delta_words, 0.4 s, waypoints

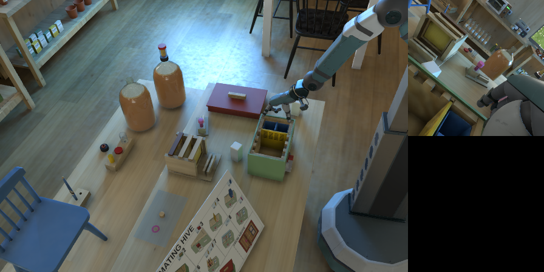R 216 1085 1075, -3 100 -2, -92 -3 38, 63, tips 15 -5 125, 17 102 125, 6 42 82. Base. Camera 2065, -6 74 67, 100 8 0

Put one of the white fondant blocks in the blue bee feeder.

R left 3 tipnear 1 open 4t500499499i498498500m500501493 B500500500
